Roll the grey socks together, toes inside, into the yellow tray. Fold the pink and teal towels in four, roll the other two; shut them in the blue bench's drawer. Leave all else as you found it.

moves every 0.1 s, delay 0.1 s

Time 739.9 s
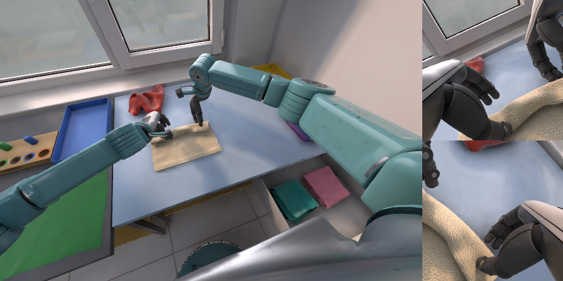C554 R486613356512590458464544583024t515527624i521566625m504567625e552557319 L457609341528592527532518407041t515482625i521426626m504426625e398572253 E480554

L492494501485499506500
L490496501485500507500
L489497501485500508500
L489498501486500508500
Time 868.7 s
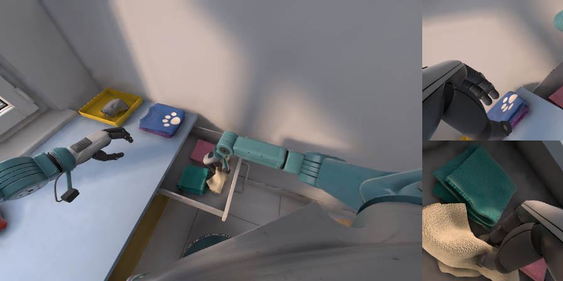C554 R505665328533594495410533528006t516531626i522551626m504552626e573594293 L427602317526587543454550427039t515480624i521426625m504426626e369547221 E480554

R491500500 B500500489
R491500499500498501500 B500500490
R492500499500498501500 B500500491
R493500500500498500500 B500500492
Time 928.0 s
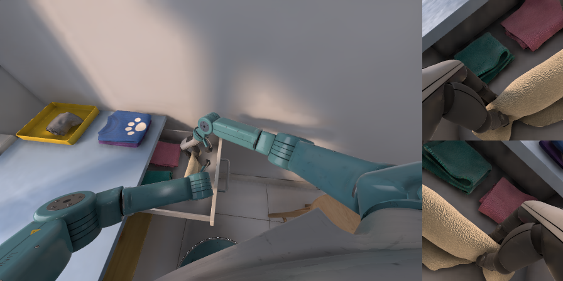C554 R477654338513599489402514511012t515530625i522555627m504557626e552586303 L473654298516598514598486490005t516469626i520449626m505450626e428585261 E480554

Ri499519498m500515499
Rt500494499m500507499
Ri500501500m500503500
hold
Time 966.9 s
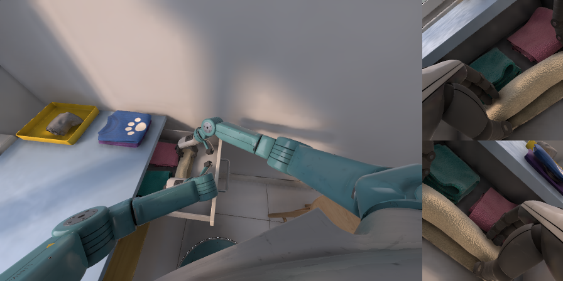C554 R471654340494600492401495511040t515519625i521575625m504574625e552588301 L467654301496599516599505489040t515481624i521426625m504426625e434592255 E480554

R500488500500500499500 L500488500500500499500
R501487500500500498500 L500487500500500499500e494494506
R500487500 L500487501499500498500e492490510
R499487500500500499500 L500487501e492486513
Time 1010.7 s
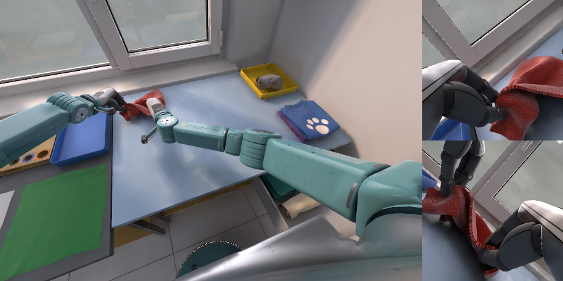C554 R438614370469579553466438571000t515536625i520549625m504547625e529579302 L407607369512594533514531406000t516460625i523445627m504452624e394552261 E480554

R501500498
hold
R501500499
hold
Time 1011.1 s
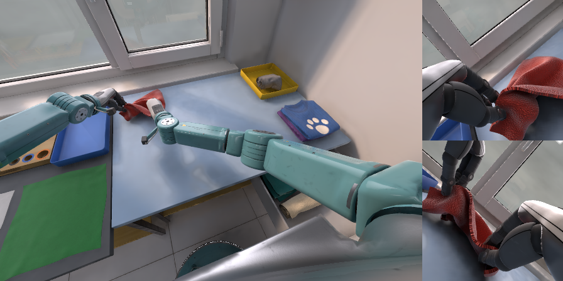C554 R438614369469579553466438571000t515536625i520549625m504547625e530580301 L407607369512594533514531406000t516460625i523445627m504452624e394552261 E480554

hold
R500500500
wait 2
R503485499498500500500 L501488495
R506469499496500499500 L501476490
R507461499496499499500 L501469488
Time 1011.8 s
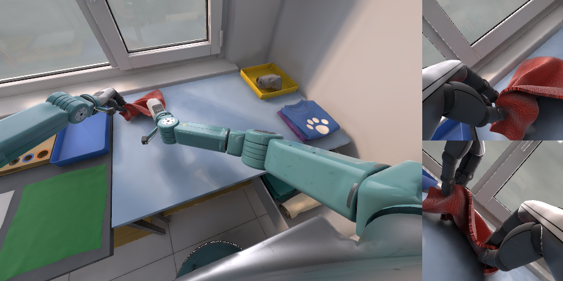C554 R439612368469579553466439572000t515536625i520549625m504547625e531580302 L408605368513594533514531406000t516460625i523445627m504452624e393551260 E480554

R507463498495499499500e513486516 L503470487
R510467495495499499500e514486515 L508473487499499500500
R514470492495499498500 L512474486498499501500
R516471491495499498500 L515474485498499501500
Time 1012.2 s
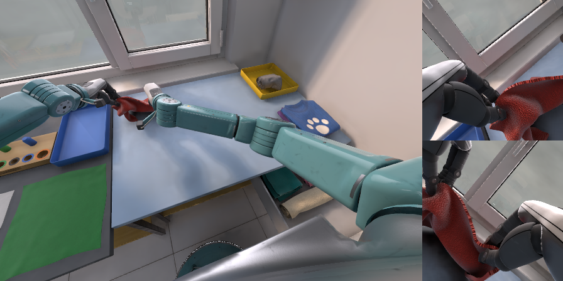C554 R443596367469583547465444575000t515536625i520549625m504547625e538574308 L409593362512594533515531406000t516460625i523445627m504452624e387546254 E480554

R515472491495500499500 L515475485499499501500
R515473491495500499500 L515475486499498501500
R515472491495500499500 L515475486498498501500e496485497
R516471491495499498500 L516475485e496483497
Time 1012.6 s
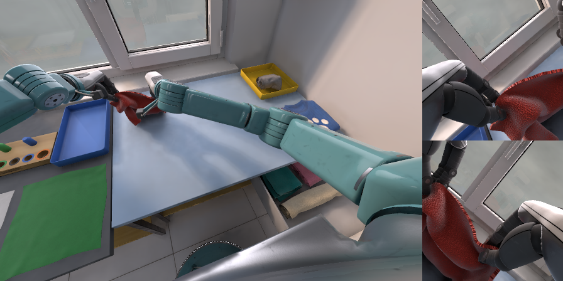C554 R449585363471587541463451579000t515536625i520549625m504547625e544571312 L415582356510595531516530406000t516460625i523445627m504452624e384542252 E480554

R516472491495499498500 L516476485498499500500
R520476488495500498500e514488508 L520479483498498500500
R525480485495500498500e518490507 L525482480497498500500
R527482483494500498500e519491506 L527483479497499500500
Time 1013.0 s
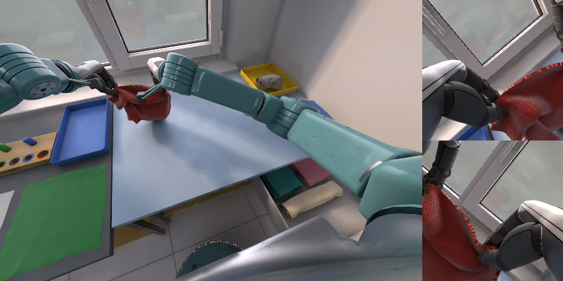C554 R457573358472590534461457582000t515536625i520549625m504547625e549566316 L422572350508595529518527406000t516460625i523445627m504452624e383536251 E480554

R527482483494500498500 L527483479497499500500
R527482483494500498500 L527484479497498500500
R528482484494500498500 L527484479497498500500
R528482484494500497500 L527484479497498500500
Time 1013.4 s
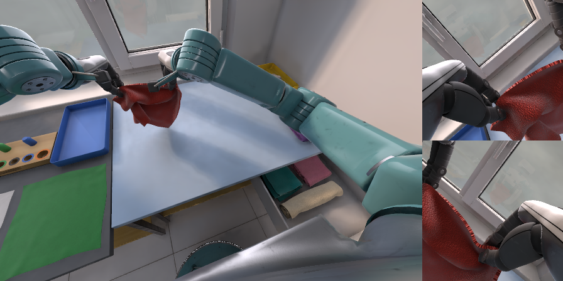C554 R468566351474593527460465585000t515536625i520549625m504547625e556563318 L434565340508596526521524405000t516460625i523445627m504452624e384531252 E480554

R527483483494500497500 L527485479497498501500
R525488481495500497500 L526489478497499500500e510486509
R524494480495501497500 L524494477497499500500
R523497478495501497500 L522497476497498500500
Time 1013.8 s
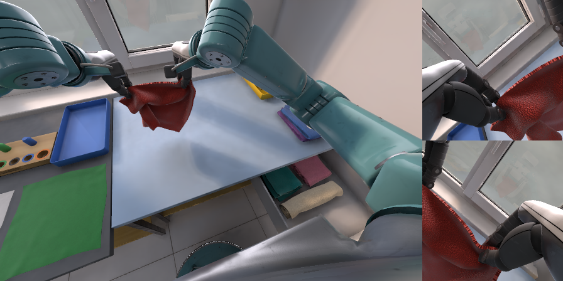C554 R480559343478595520459472587000t515536625i520549625m504547625e562559318 L445559331507597523523520405000t516460625i523445627m504452624e387527255 E480554

R522498478495501497500e512495501 L522497476497498500500
R522497478495500497500e517487502 L523497476497498500500
R523496479496501497500e522480503 L523497476497498500500
R523496478496501497500e524476502 L523497476497498500500
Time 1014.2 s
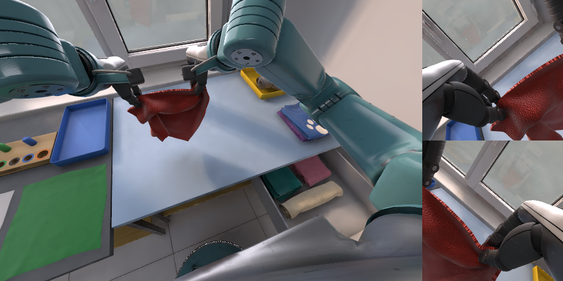C554 R490558333481597514459480589000t515536625i520549625m504547625e568557319 L455558321506598519526517405000t515460625i523445627m504452624e391524259 E480554

R522497480496501497500e523476501 L521498477
R514498487e515484500 L513498486498499500500
R505500495498500499500 L505499495
hold
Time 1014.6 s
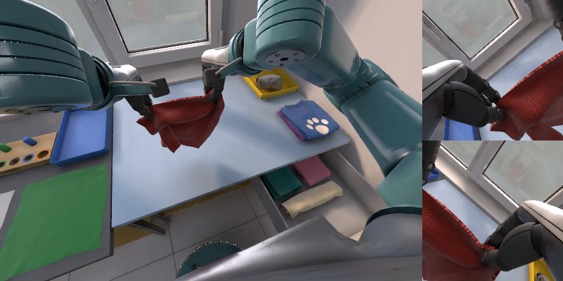C554 R498557326485598510459485590000t515536625i520549625m504547625e577548319 L462557312506598516528514405000t515460625i523445627m504452624e395521263 E480554

R499500501
hold
hold
hold
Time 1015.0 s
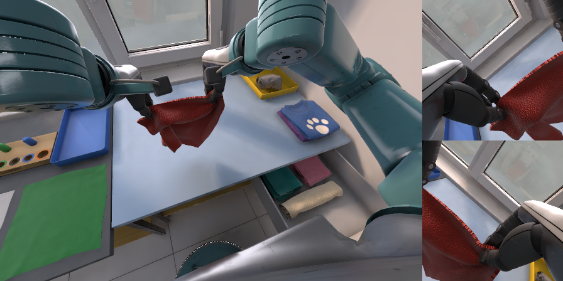C554 R498557325485599509459486590000t515536625i520549625m504547625e577548319 L463557312506599516528514405000t515460625i523445627m504452624e396521263 E480554

hold
hold
hold
hold
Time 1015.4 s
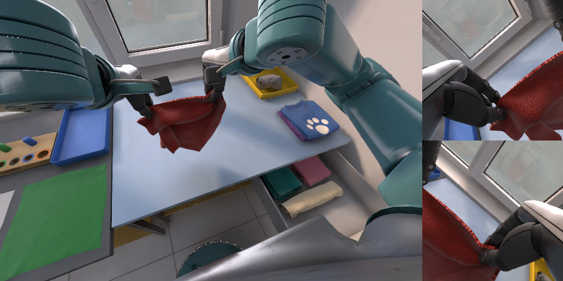C554 R498557325485599509459486590000t515536625i520549625m504547625e577548319 L463557312506599516528513405000t515460625i523445627m504452624e396521263 E480554

hold
hold
hold
hold
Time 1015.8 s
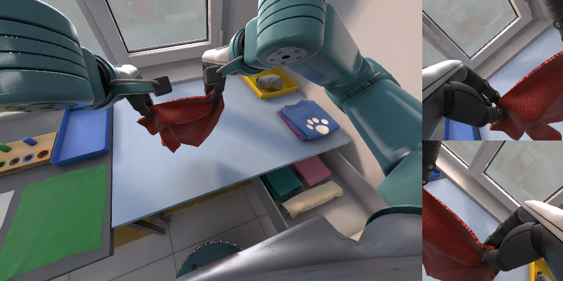C554 R498557325485599509459486590000t515536625i520549625m504547625e577548319 L463557312506599516528513405000t515460625i523445627m504452624e396521263 E480554

hold
hold
hold
hold
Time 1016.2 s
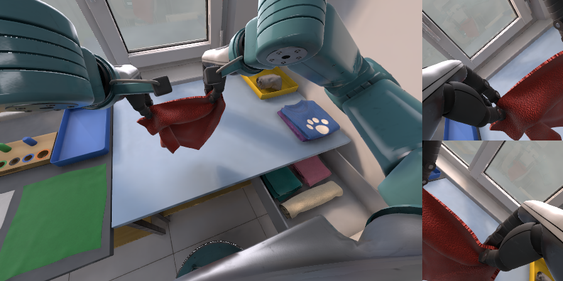C554 R498557325485599509459486590000t515536625i520549625m504547625e577548319 L463557312506599516528513405000t515460625i523445627m504452624e396521263 E480554

hold
hold
hold
hold
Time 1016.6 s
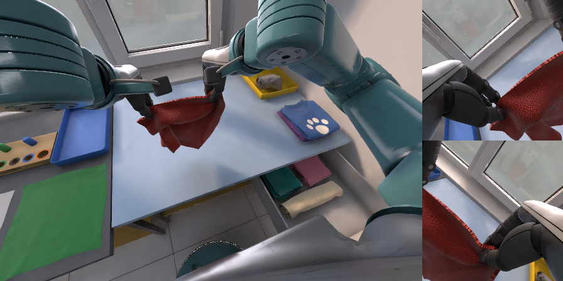C554 R498557325485599509459486590000t515536625i520549625m504547625e577548319 L463557312506599516528513405000t515460625i523445627m504452624e396521263 E480554

hold
hold
hold
hold
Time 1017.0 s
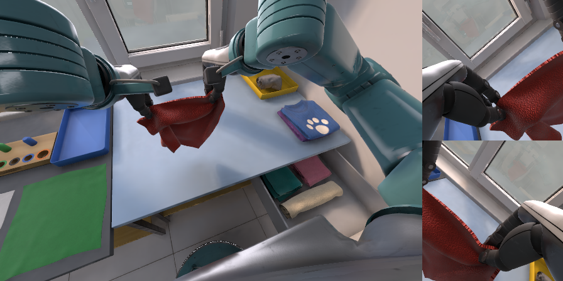C554 R498557325485599509459486590000t515536625i520549625m504547625e577548319 L463557312506599516528513405000t515460625i523445627m504452624e396521263 E480554

R500500500500500501500e504498500 L499500500500500501500
R501500500499500502500e507495499
R502500500499500502500e510495498 L498499499499500502500
R502499501499499503500e511495497 L498498499499500504500
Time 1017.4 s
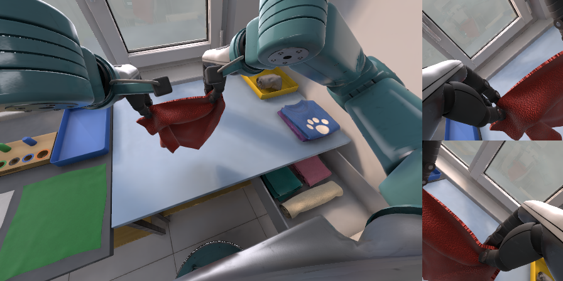C554 R498557325484598508459486590000t515536625i520549625m504547625e578547319 L463557312505599516528514405000t515460625i523445627m504452624e396520263 E480554

R502500501499499503500 L497498499499499504500
R503501501499500503500 L497499499499499504500
R502500501499500502500 L497499499499500503500
R502499501499500501500 L498499499499500502500
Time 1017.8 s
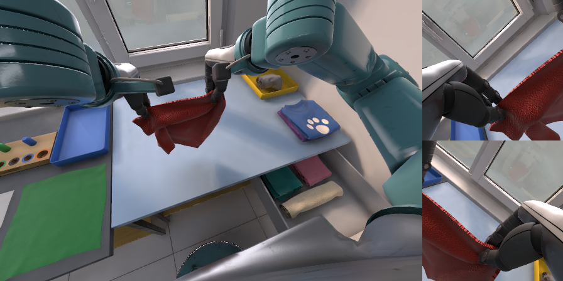C554 R499557325480598507459485590000t515536625i520549625m504547625e582546318 L461556311499599514528514405000t515460625i523445627m504452624e397518264 E480554

R501500501
hold
R501500500500500500500
R501500500
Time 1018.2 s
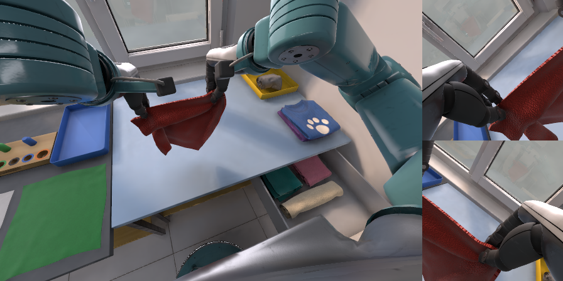C554 R499557326479598506459486590000t515536625i520549625m504547625e583546317 L461556311498599513528514405000t515460625i523445627m504452624e398518264 E480554

hold
hold
hold
hold
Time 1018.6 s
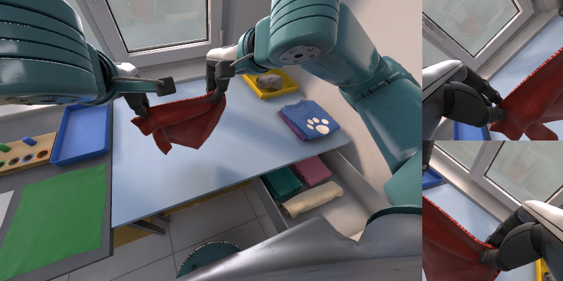C554 R499556325478597506459486590000t515536625i520549625m504547625e583546317 L461556311498599513528514405000t515460625i523445627m504452624e398518264 E480554

hold
hold
hold
hold
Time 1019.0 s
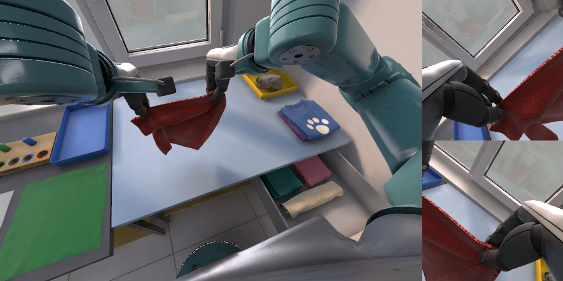C554 R499556325478597506459486590000t515536625i520549625m504547625e583546317 L461556311498599513528514405000t515460625i523445627m504452624e398518264 E480554

hold
hold
hold
hold
R501494508 L501508507499501496500
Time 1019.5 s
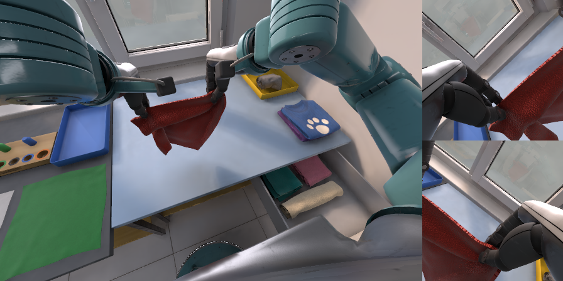C554 R499556325478597506459486590000t515536625i520549625m504547625e583546317 L461556311498599513528514405000t515460625i523445627m504452624e398518264 E480554

R501488515 L503516515499502491500
R500485519 L503520519499503488500
R500485518 L505520519498504488500e491520496
R501483517 L511517521498504488500
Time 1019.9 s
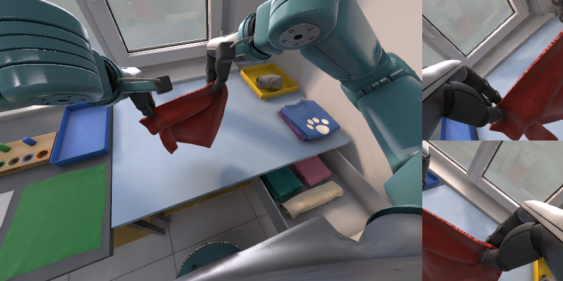C554 R499553330479598505459486590000t515536625i520549625m504547625e583544317 L463561316508599512527509404000t515460625i523445627m504452624e396524264 E480554

R501480517 L517514524498503489500
R501479517 L521513525498503489500
R501479516 L521512524498503489500
R500483513 L518510519498502489500
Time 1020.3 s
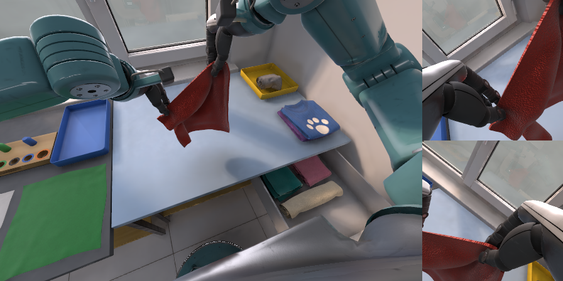C554 R499545338479598505459486590000t515536625i519549625m504547625e582541319 L469568325524597507523502403000t515460625i523445627m504452624e397531266 E480554

R500486511 L515508515498502490500
R501488511 L513508513497502491500
R501488511 L512507512497502491500
R501492507 L508505507
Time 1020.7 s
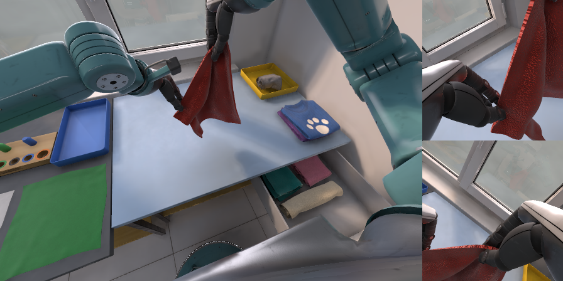C554 R500539343479598505459486590000t515536625i519549625m504547625e580538319 L477571332537593503519495402000t515460625i523445627m504452624e401537269 E480554

hold
hold
hold
hold
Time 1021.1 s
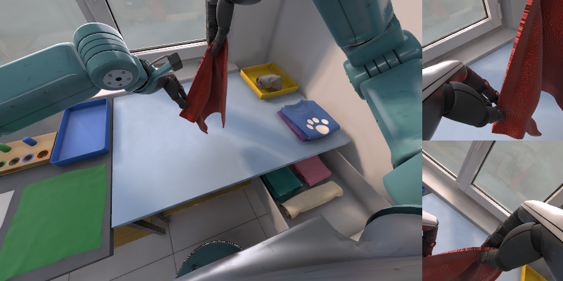C554 R500537345479598506459486590000t515536625i519549625m504547625e579537320 L479571334542591501518493402000t515460625i523445627m504452624e402538269 E480554

hold
hold
L499503500500500499500t501483494i497513495m500501499
L498503499500500498500t500495497i498503498m500493501
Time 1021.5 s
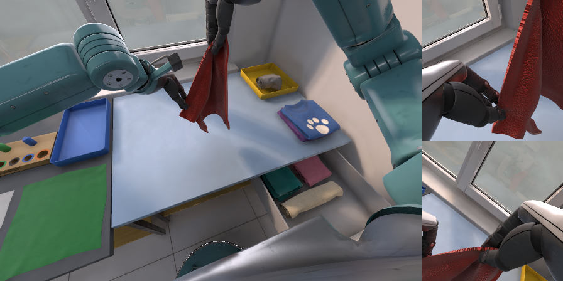C554 R500537345479598506459486590000t515536625i519549625m504547625e579537320 L479571334542591501518493402000t515460625i523445627m504452624e402538269 E480554

L497503499t500509499i499491499m500484501e495500497
L497502499500500499500t500516500i499489499m500481502
L497502499500500499500t500517500i499487499m500485501
L498500499501500498500t500510500i500491499
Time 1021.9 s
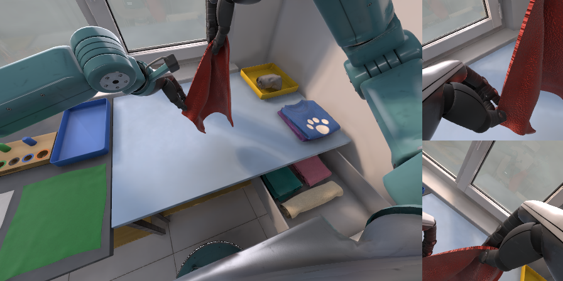C554 R500537345479598506459486590000t515536625i519549625m504547625e579537320 L478572334544590501518493402014t515467624i521438626m504438625e401538268 E480554

Lt500503500i500497500
hold
hold
hold
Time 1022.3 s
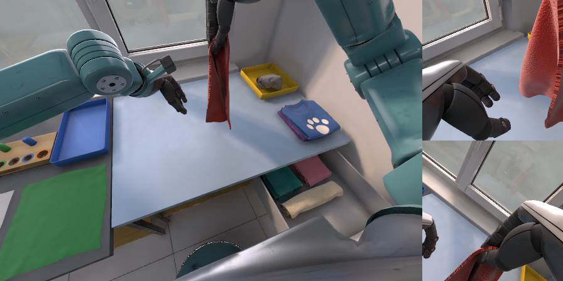C554 R500537345479598506459486590000t515536625i519549625m504547625e579537320 L478572333545589502518493402031t515476624i521430625m504430625e400539267 E480554

L499501500499500499500
L497503500499500493500
L494505499499499487500
L492507498499499484500
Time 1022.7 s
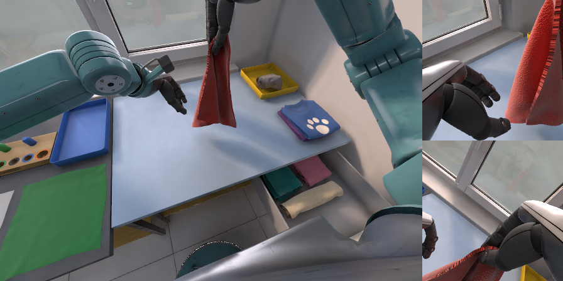C554 R500537345479598506459486590000t515536625i519549625m504547625e579537320 L477572334549587501518492402031t515476625i521431626m504430625e399541267 E480554

L492507498499499483500
L493507498498500483500
L493507498498500483500
L492507498499499484500
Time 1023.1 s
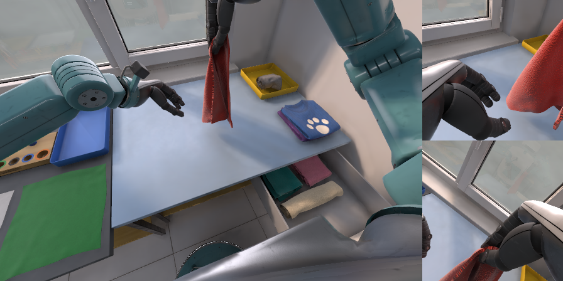C554 R500537345479598506459486590000t515536625i519549625m504547625e579537320 L475574333568573500516485402031t515476625i521431626m504430625e393549260 E480554

L490507497499498484500
L489506496499497483500e489515480
L489507496498497483500
L489507496498497484500
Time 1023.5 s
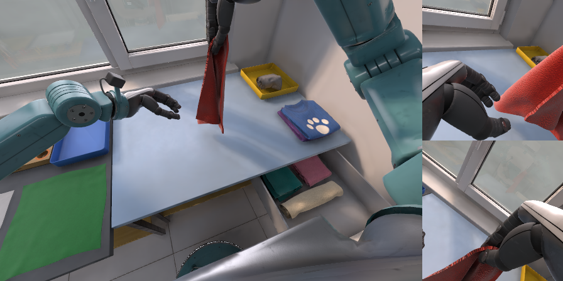C554 R500537345479598506459486590000t515536625i519549625m504547625e579537320 L472577331584555501514480403031t515476625i521431626m504430625e388557252 E480554

R500500500 L489507496499497485500
L493505498500497490500
L497502499
hold
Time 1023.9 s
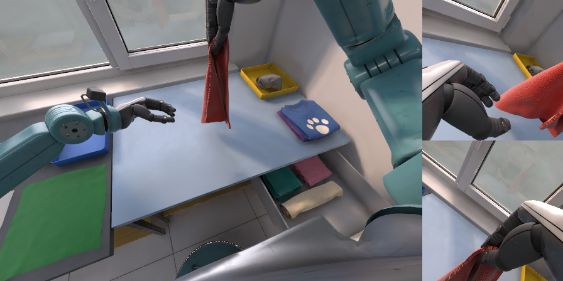C554 R500537345479598506459486590000t515536625i519549625m504547625e579537320 L468579330593537504514476404031t515476625i521431626m504430625e386563245 E480554

hold
hold
hold
hold
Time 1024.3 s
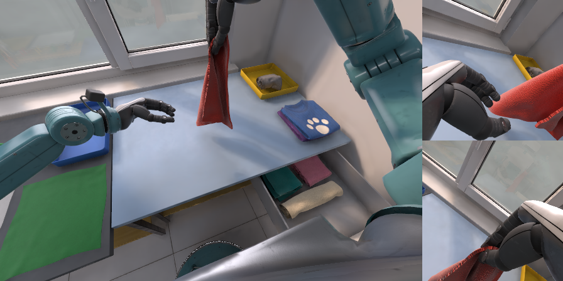C554 R500537345479598506459486590000t515536625i519549625m504547625e579537320 L468579330593537505515476404031t515476625i521431626m504430625e385563244 E480554

hold
hold
hold
hold
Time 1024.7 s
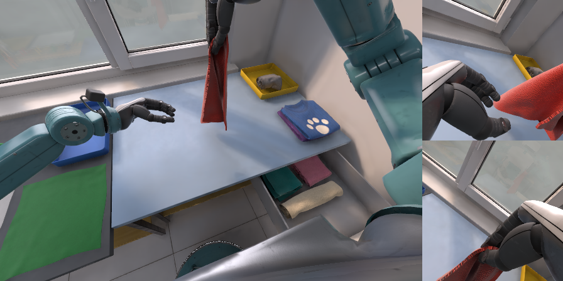C554 R500537345479598506459486590000t515536625i519549625m504547625e579537320 L468579330593537505514476404031t515476625i521431626m504430625e385563244 E480554

hold
hold
hold
hold
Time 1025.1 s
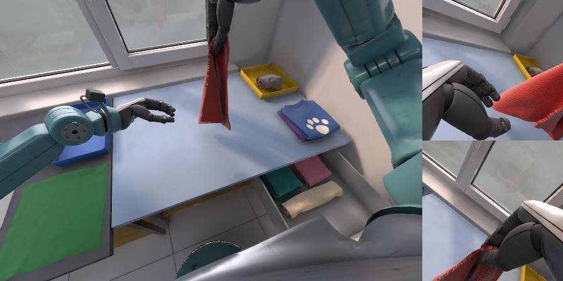C554 R500537345479598506459486590000t515536625i519549625m504547625e579537320 L468578330593537505514476404031t515476625i521431626m504430625e385563244 E480554

hold
hold
hold
hold
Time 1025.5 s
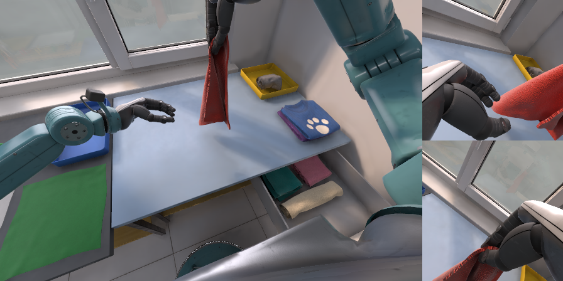C554 R500537345479598506459486590000t515536625i519549625m504547625e579537320 L468578330593537505514476404031t515476625i521431626m504430625e385563244 E480554

hold
hold
hold
hold
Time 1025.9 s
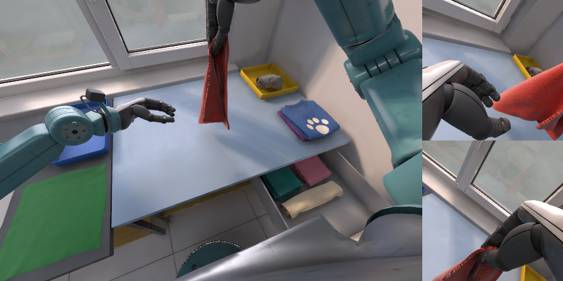C554 R500537345479598506459486590000t515536625i519549625m504547625e579537320 L468578330593537505514476404031t515476625i521431626m504430625e385563244 E480554

hold
hold
hold
hold
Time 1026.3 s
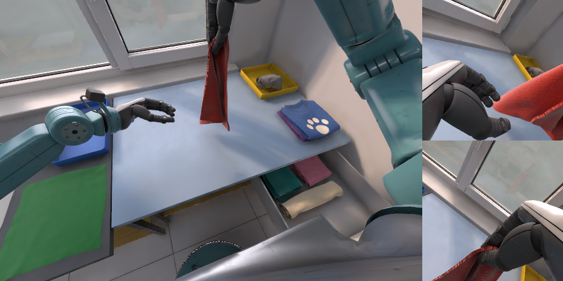C554 R500537345479598506459486590000t515536625i519549625m504547625e579537320 L468578330593537505514476404031t515476625i521431626m504430625e385563244 E480554

hold
hold
hold
hold
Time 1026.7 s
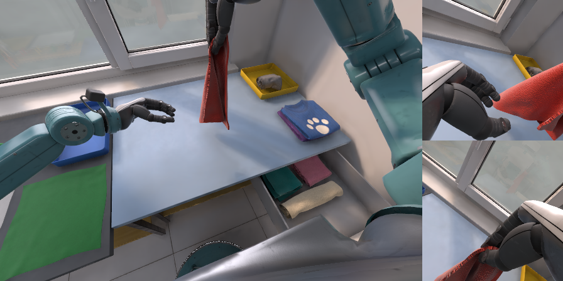C554 R500537345479598506459486590000t515536625i519549625m504547625e579537320 L468579330593537505514476404031t515476625i521431626m504430625e385563244 E480554

hold
hold
hold
hold
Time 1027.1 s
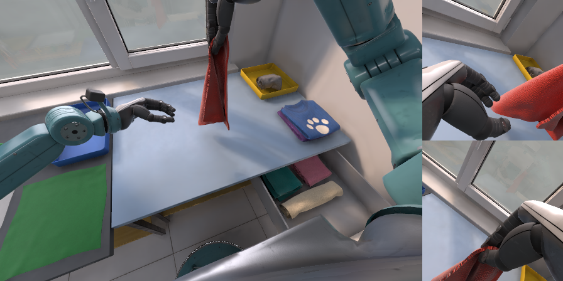C554 R500537345479598506459486590000t515536625i519549625m504547625e579537320 L468579330593537505514476404031t515476625i521431626m504430625e385563244 E480554

hold
hold
hold
hold
